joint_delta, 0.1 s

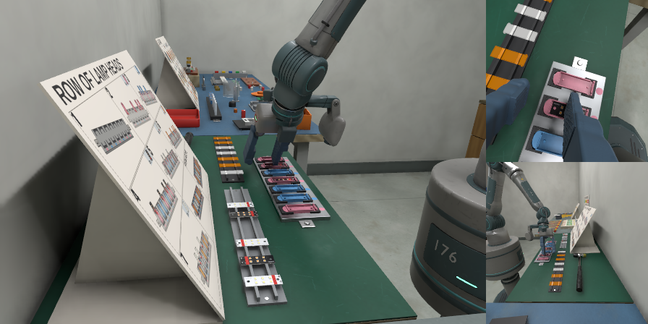R joints 27 26 123 -56 35 -54, 400 -323 29, -10 -49 -87, -97 25 -3, 49. Torso joints 76. Base. Camera 783 357 310, -39 -85 -35, -91 40 2

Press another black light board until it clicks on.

R498517500481496524500 B500500500
